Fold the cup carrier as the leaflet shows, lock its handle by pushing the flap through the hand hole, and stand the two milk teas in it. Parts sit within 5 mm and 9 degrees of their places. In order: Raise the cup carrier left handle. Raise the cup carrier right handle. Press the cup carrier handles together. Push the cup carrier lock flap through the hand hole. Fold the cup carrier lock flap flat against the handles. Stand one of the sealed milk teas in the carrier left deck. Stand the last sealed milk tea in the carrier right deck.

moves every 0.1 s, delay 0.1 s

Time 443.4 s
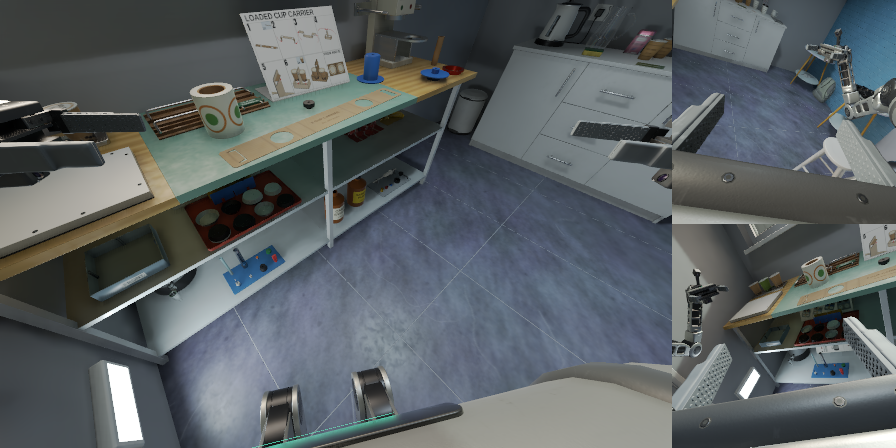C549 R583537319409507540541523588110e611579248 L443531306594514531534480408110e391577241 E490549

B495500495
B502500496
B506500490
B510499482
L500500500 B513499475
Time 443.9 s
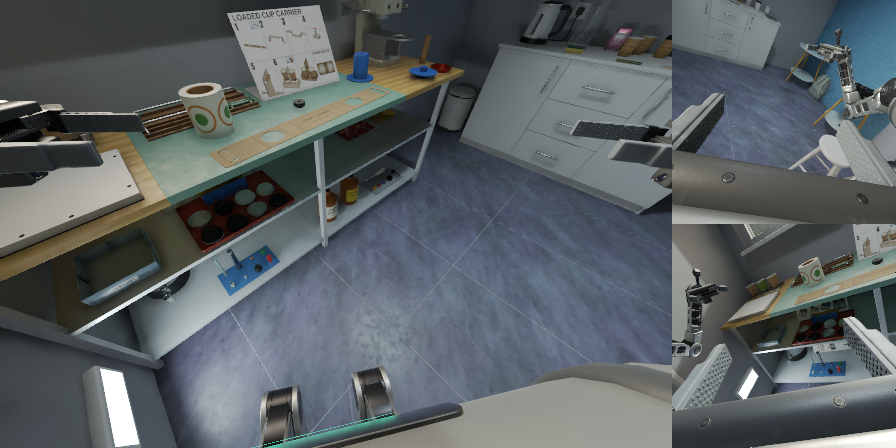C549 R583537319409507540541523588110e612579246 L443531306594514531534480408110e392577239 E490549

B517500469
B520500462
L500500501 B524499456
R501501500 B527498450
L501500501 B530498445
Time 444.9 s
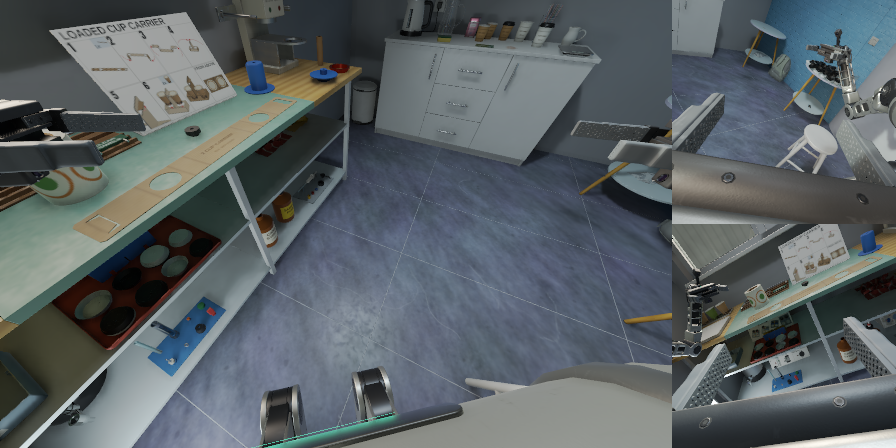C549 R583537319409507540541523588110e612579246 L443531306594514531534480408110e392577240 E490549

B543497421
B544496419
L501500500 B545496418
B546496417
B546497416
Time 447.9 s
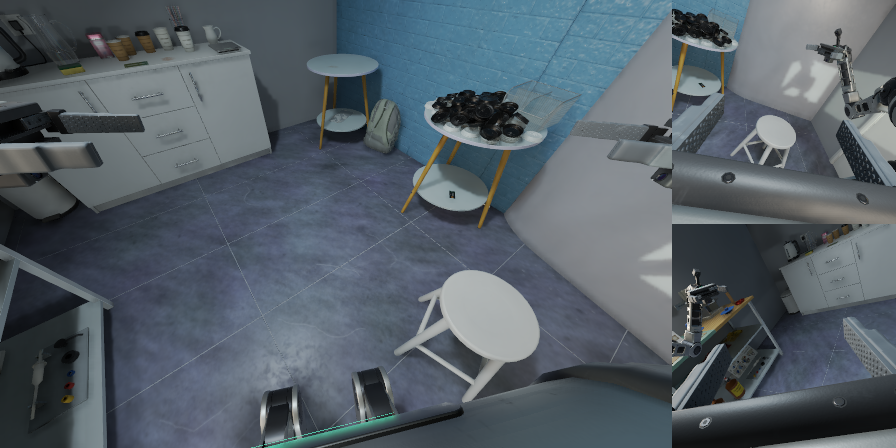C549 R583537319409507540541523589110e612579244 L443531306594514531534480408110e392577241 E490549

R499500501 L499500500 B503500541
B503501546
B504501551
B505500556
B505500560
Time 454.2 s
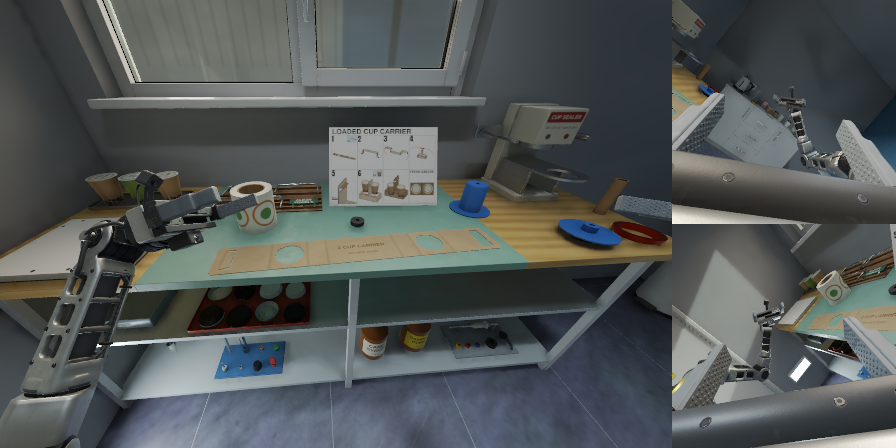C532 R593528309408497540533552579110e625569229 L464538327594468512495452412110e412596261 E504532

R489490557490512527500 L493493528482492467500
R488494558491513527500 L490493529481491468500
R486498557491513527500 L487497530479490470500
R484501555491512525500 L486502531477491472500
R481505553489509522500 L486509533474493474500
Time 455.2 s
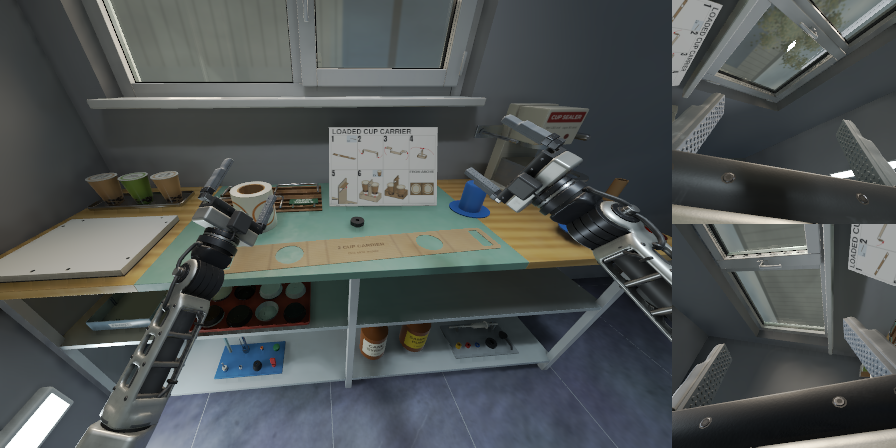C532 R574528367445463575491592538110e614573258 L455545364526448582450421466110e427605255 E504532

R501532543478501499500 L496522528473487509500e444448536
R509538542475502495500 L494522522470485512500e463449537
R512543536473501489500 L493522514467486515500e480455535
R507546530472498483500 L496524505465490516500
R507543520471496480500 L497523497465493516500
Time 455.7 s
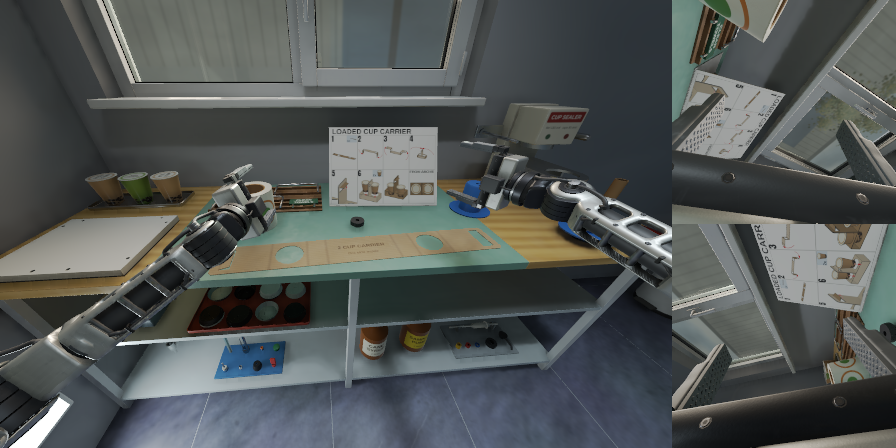C532 R575549391446507584501600492110e614554272 L453558377505507600470405509110e402580274 E504532

R510539509471496479500 L495520492465495515500
R516531499473498480500 L491515489466497512500
R521522493476500482500 L488511488469498509500
R521512491481501486500 L489506489476499506500e504479514
R516506492487501491500 L493503491484499503500e501483509
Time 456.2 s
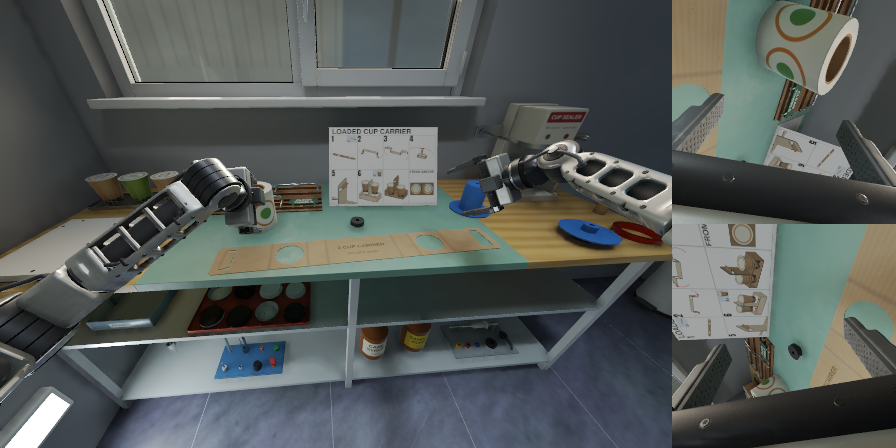C532 R583565393456562564535578448110e605536285 L449566372491562578489422562110e404565287 E504532

R509502495493501495500 L496501494491499501500
R503501498
hold
hold
R499506500500500500460 L500506500500500500460
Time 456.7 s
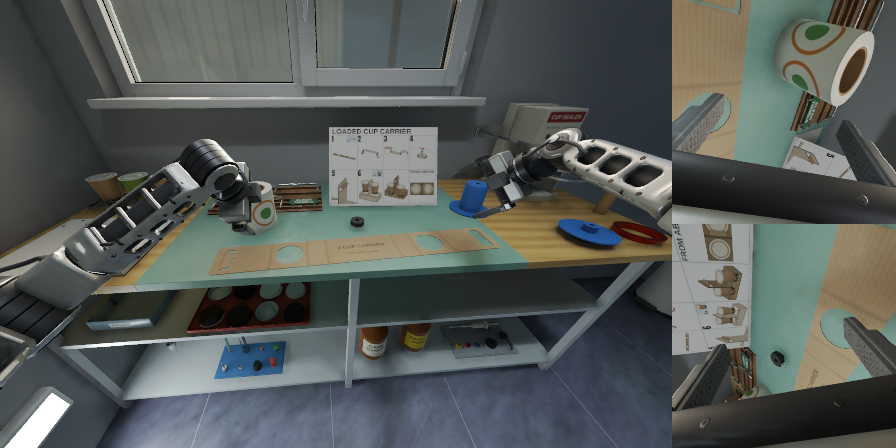C532 R587566391461571559539571441110e602533287 L448567370490571570489429570110e405561290 E504532

R499514500500500500460 L499514500500500500460
R499527500500500500460 L499526500500500500460
R499537500500500500460 L499536500500500500460
R499543500500500500460 L499542499500500500460
R498544500500500500466 L499544499501499500466
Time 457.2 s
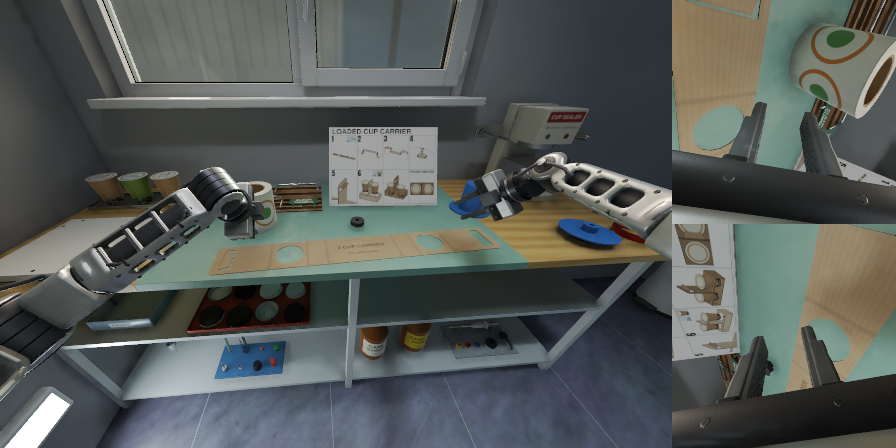C532 R586579391461571559539571441025e602538287 L447579370490571570489430570025e404565287 E504532

R498543500 L499543499
R499539500 L499540499500500500500
R500531500 L499531500
R500522500 L500521500
R500513500 L501512499
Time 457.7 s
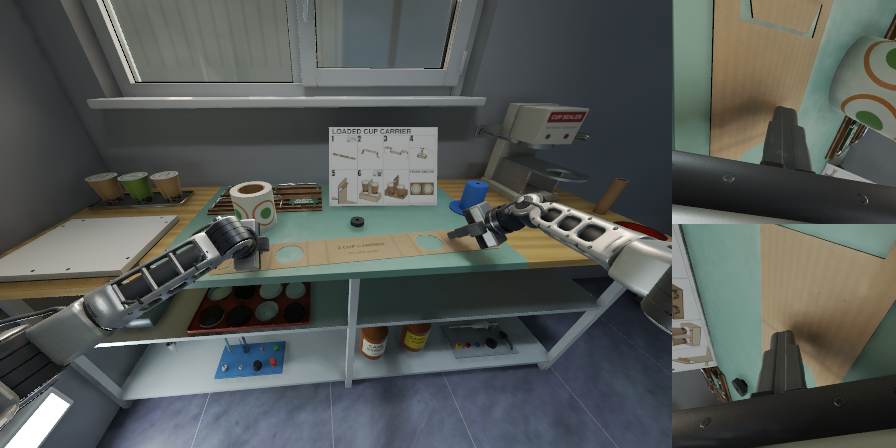C532 R586599391461571559539571441000e599549288 L447599370489571570489429570000e403573281 E504532

R499506499 L499507499
R496506495 L496505496
R492506489499500500500 L491505492
R486506482 L486505488498501501500
R482506477498501500500 L482505485498502501500
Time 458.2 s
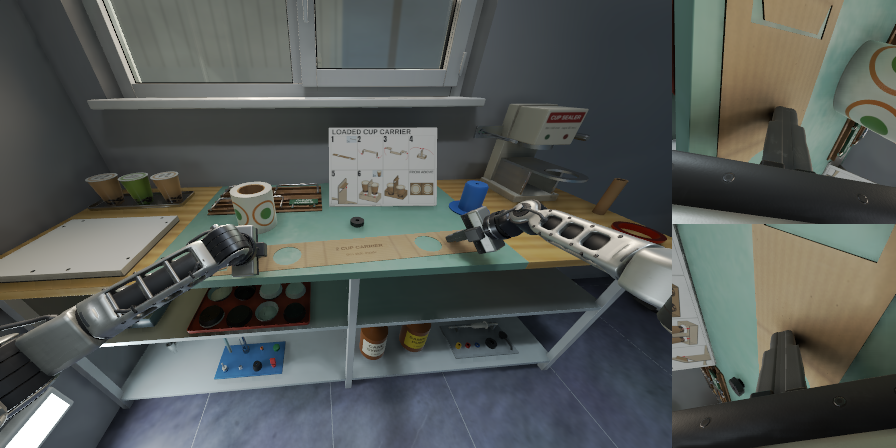C532 R584601389461570560539572442000e602550286 L445601368490570571489428569000e401574279 E504532

R480506474 L479505483
R480506473498501500500 L479505482498501500500
R480506473498501500500 L479505483498501500500
R480506473498501500500 L479505483499502500500
R480506474498501499500 L480505483
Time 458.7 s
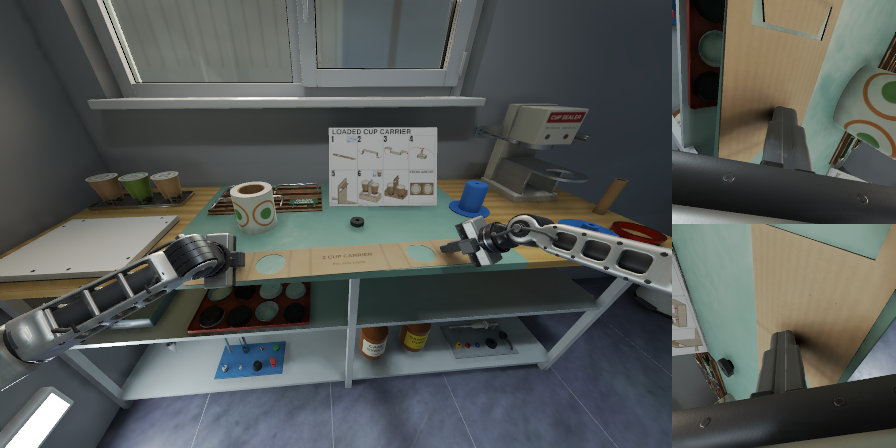C532 R575601376463569562537572441000e613545276 L435601359492570571491428569000e391571269 E504532

R481506476498501499500 L482504484498501501500
R485505481e505491494 L486504488
R490505487498500501500e503494496 L491504492
R494505492 L495504496
hold
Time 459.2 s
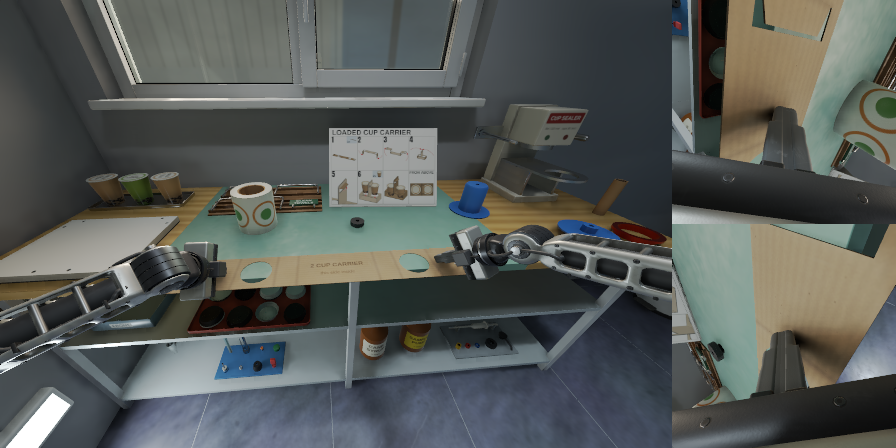C532 R568601367464570562536572440000e617541271 L428602353493570571493428569000e384565261 E504532

L499504499
hold
R499504498 L499503499
R499500498 L499499499
R500494498 L499493499499500500500
R505486495501499501500 L500485496502500500500
R513481492505498503500 L501481491506500500500
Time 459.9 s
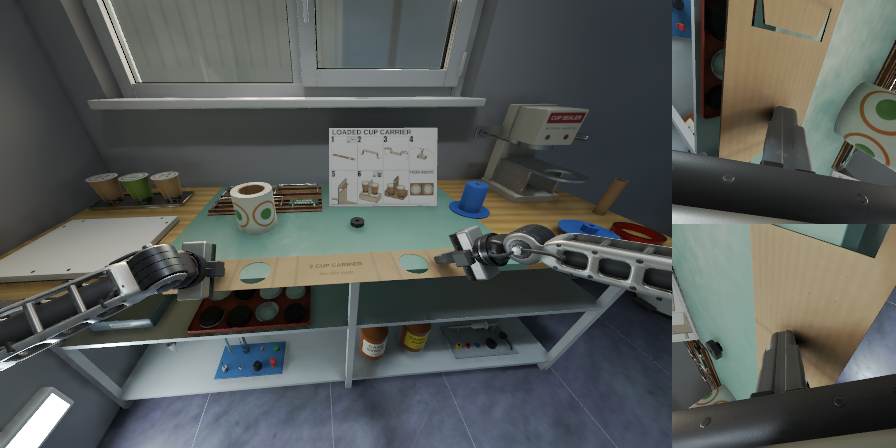C532 R568601366464570561536571439000e618540270 L428601352493571570493429570000e383564260 E504532

R523487485509496506500 L500486484511500501500
R531494480512495509510 L500493480514500502510
R534498478513495509506 L501498478515500502506
R534499480512495508500 L502500478515500501500
R533500481512494508505 L501501478515500501505
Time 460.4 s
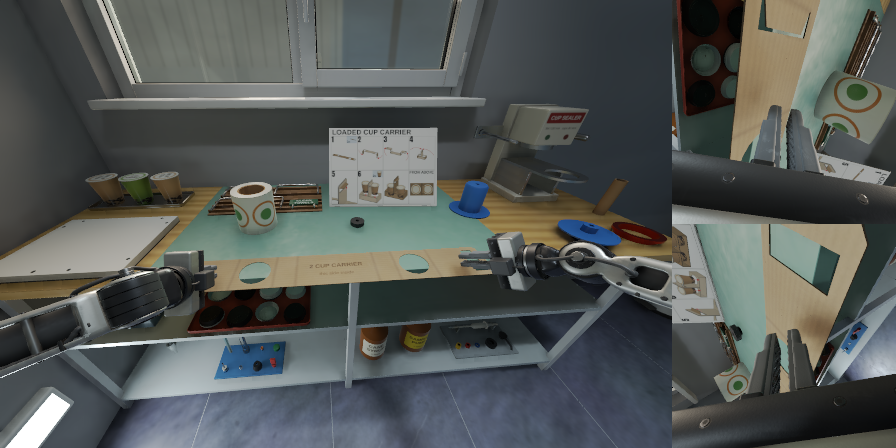C532 R581595358452554569530584454002e627545253 L428595344491554583495416554002e378560251 E504532

R533501480514494509500 L501501479516500501500
R533502479515495510516 L501502479517500501514
R527505483515496510500 L501505482518500502500
R518509489515497510517 L500510488518500502518
R509514495514498511500 L500514495517500501500
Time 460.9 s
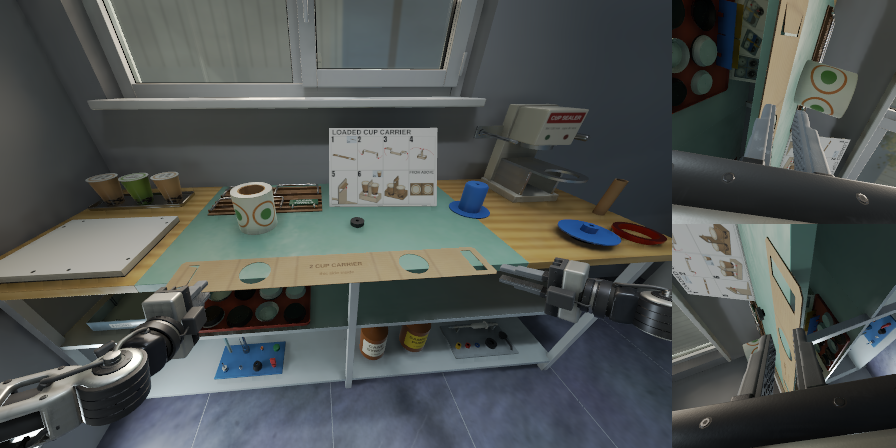C532 R598596348438527574517596479019e629554240 L429596332490527596497404527018e376559243 E504532

R503516499513499510504 L500516498516500501504
R500515500510500508500 L501513500513500502500
R499511500506501505500 L501510500508500501500
R500505500503501503500 L500505500504500501500e502506502
R500502500501500501500
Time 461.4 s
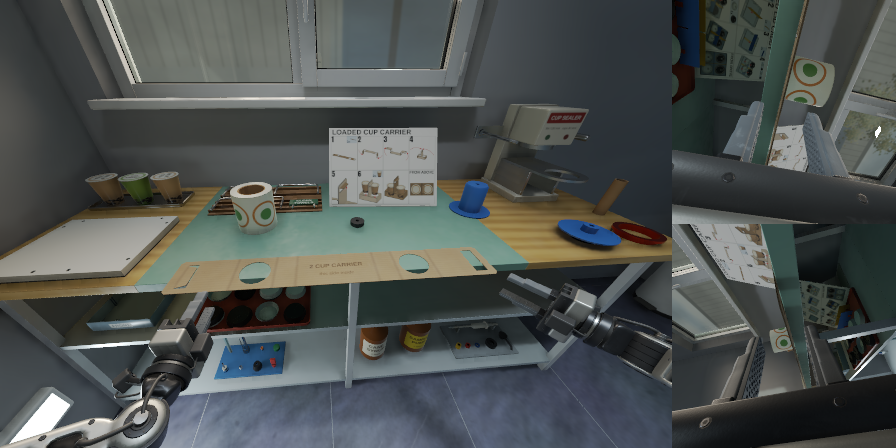C532 R601603346435501576501600499040e624567242 L429603331490502599499400501040e381571239 E504532

L500499500501500500500
hold
hold
R499499513 L499500512
R498499525500500500496 L498500525500500500496
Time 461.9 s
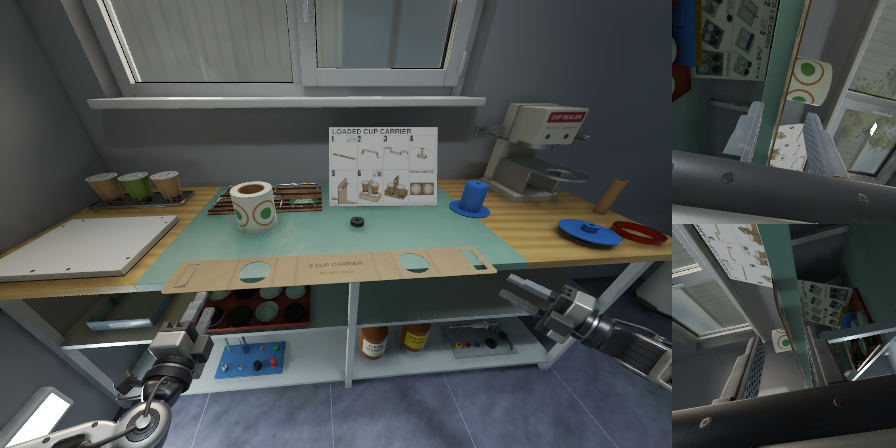C532 R601603346435500576500600500040e623568243 L429603331490500600500400500040e381571240 E504532

R497500531 L498500531
R497500530500500500494 L498500529500500500494
R498499522 L498500520
R499500512 L499500511
R500500504 L500499505
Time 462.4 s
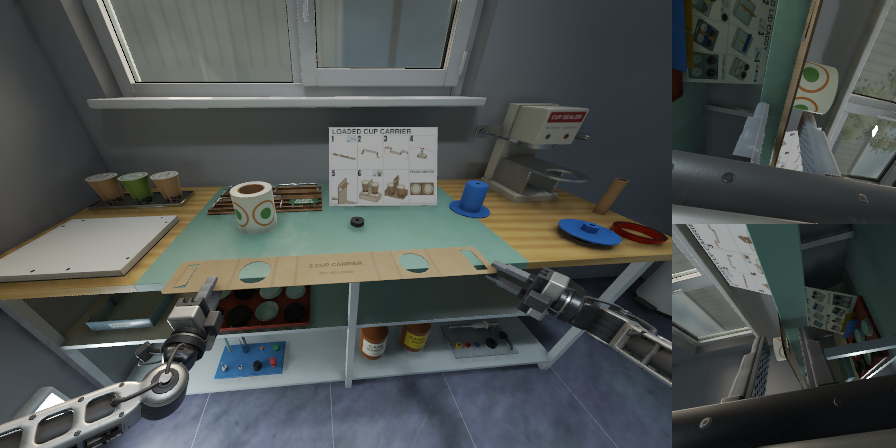C532 R600603359435500576500600500030e616572256 L428603344490499599500400499030e384576244 E504532

hold
hold
R500500500500500500470 L500500499499500500470
hold
hold
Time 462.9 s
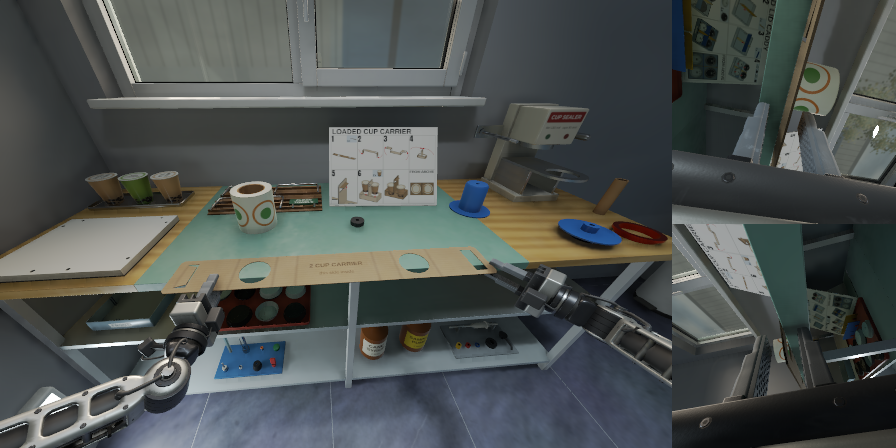C532 R599603361435500576500600500012e616572257 L428603345490500600500400500018e384576245 E504532

hold
R500499500 L500499500
R500492500500500499500 L500493500500500502500
R499482500500500497500 L501485501500500503500
R497471501501500494500 L502476502500500505500
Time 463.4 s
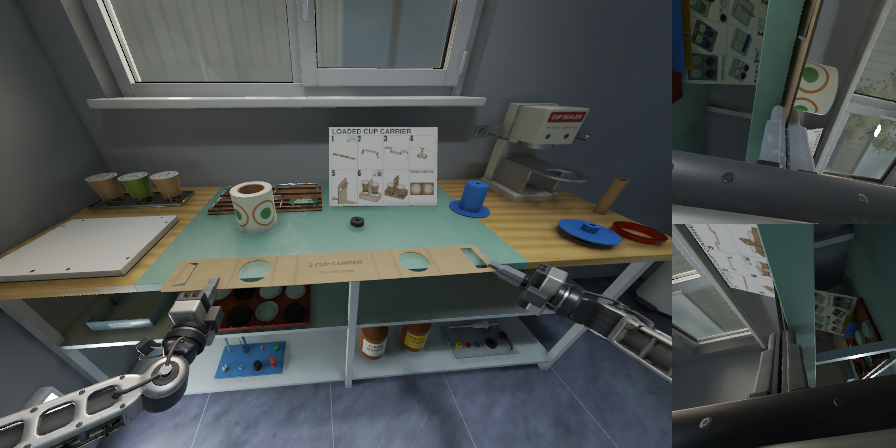C532 R599600361435501576501600500001e616571256 L428601345490500600502400500001e384575245 E504532

R494463504501500492500 L504470504499500508500
R490458509501499489500 L507468510499500511500
R486456514501499487500 L510468516499500513500
R482457516501499486500 L512469519499500514500
R480458515501499485500 L514471518499500515500
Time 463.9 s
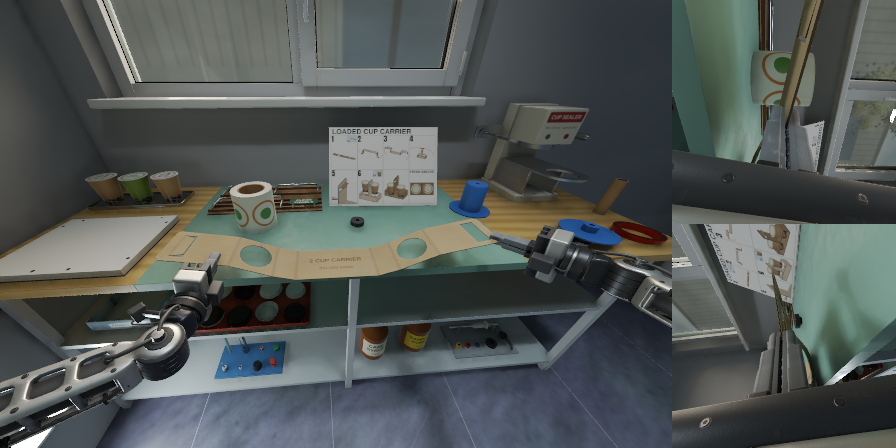C532 R595579366437512576521598502001e623559253 L431585351490500599521402502001e382571249 E504532

R478460512501499484500 L515474516499500517500
R477462510502499484500 L515477513499501517500
R476466508501499484500 L516479512498501517500e507497520
R475467507501499484500 L517481511498501517500e508497521
R472469506501499483500 L517482510499501517500e509498520
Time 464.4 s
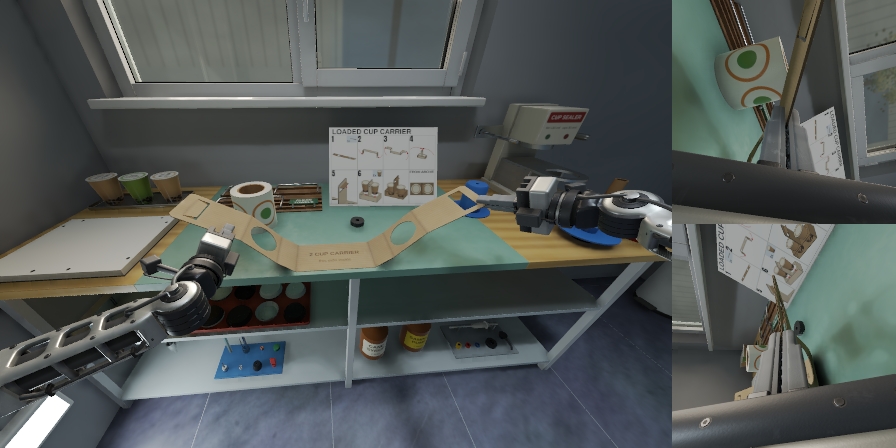C532 R584560371443528577548588504001e625545257 L438572358490500599547412505001e386571260 E504532

R471471506501499483500 L517484509499501517500
R469473505501498484500 L518485508499500517500
R469475503501499484500e490470514 L520486507499500517500
R467477501501499483500 L520487506499501517500
R465478499501499483500 L521488505499501517500
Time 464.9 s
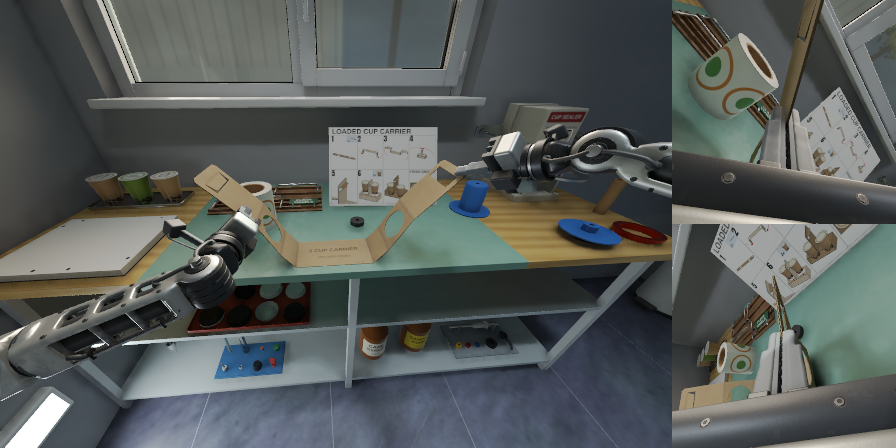C532 R567543374456543578576565507001e621529265 L449562363490500599575435508001e392571271 E504532

R462480498501499484500 L525488504499500517500
R459482497501499484500 L528489503499500517500
R458486497501499483500 L528491503499501517500
R459489497500499483500 L525494503499501517500
R464493497500499483500 L520496502498500517500
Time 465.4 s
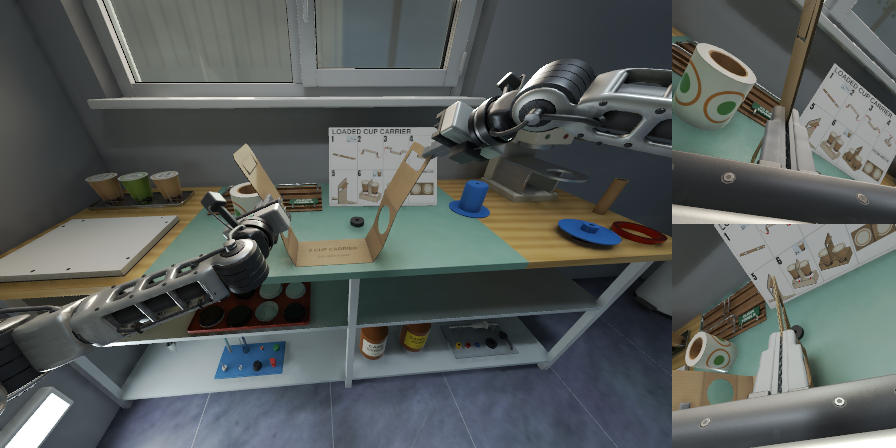C532 R546532372472553580593537509001e611514274 L462557365490500599592463509001e402570282 E504532

R469497497500499484500e472477514 L515498502498500517500
R473500498500499484500e472480513 L512501502499501517500
R474504498500499484500 L511504501499501516500
R477514499500499487500 L511512502498500513500
R479524499499500491500 L513522502499500509500
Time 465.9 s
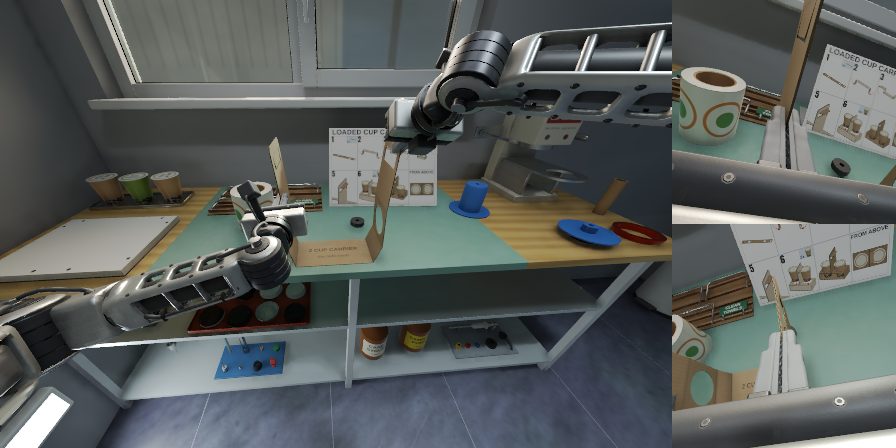C532 R531530371487556582599509510001e596503282 L470556366490499600599491510001e407567289 E504532

R475526499499499496500 L519527503499500505500
R469522498499499499500 L526524503
R469516498 L531521503
R471511497e478499509 L533520503
R476509497 L533520502
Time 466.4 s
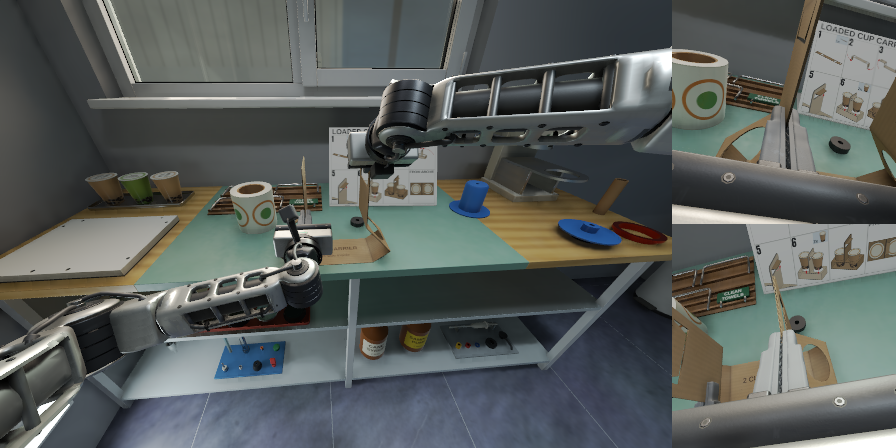C532 R517540369493556582600499509001e584504289 L481567367490499599599501510001e418573292 E504532

R481508498 L530522502
R488506499 L524520502
R494504499 L517516502
L509509501e507500501
L503503500
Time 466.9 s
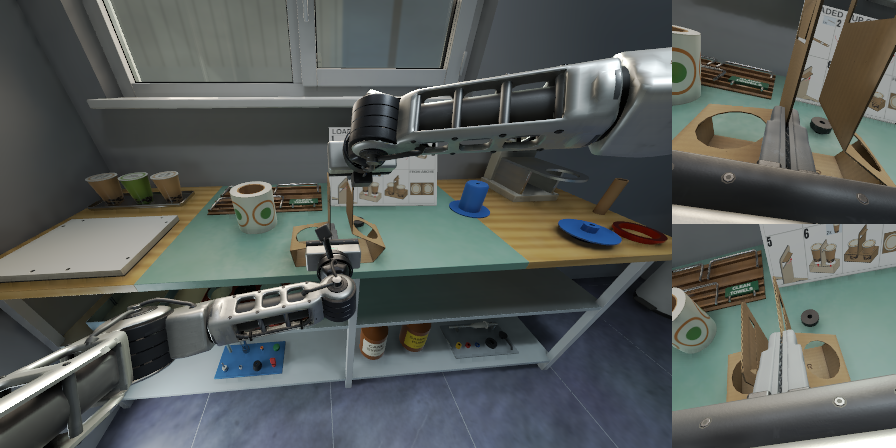C532 R508544369492556582600499510001e577504291 L496577368490499599599500510001e432578293 E504532

R499500500
hold
R499500500499500501525
R495501499
R489500499499500500531
